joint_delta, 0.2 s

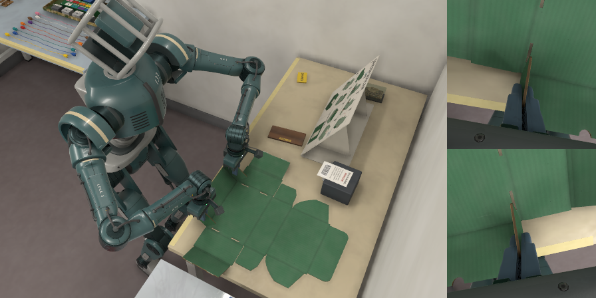R joints 66 38 -87 111 69 -86 74, 383 -119 67, -2 0 -100, 0 -100 0, 2. L joints 69 36 -91 110 71 -84 76, 383 111 66, -2 0 -100, 0 -100 0, 2. Torso joints 412. Base. Camera 879 -731 1361, -35 54 -77, 86 51 -4

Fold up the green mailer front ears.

R503464516395604466425498 L501468518398605466420498 B500500500
